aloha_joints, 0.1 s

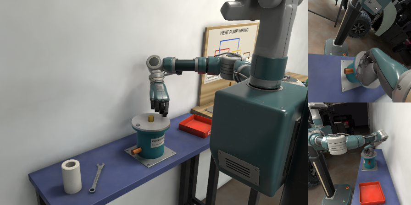R joints 90 38 -94 76 129 -100 -107, 504 -135 932, -5 3 -100, -83 55 6, 3, tips 18 34 106, 18 58 108, 7 45 63, -10 43 56, -22 42 51. Torso joints 640. Camera -198 606 1407, 66 -65 -38, -69 -72 2
[1.577, 0.670, -1.636, 1.319, 2.255, -1.740, -1.866, 0.03, 0.018, 0.034, 0.106, 0.018, 0.058, 0.108, 0.007, 0.045, 0.063, -0.010, 0.043, 0.056, -0.022, 0.042, 0.051, 0.640]

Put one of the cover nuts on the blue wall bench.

[1.581, 0.670, -1.633, 1.318, 2.257, -1.744, -1.863, 0.00, 0.018, 0.037, 0.105, 0.019, 0.054, 0.106, 0.007, 0.045, 0.062, -0.010, 0.043, 0.055, -0.021, 0.042, 0.051, 0.640]
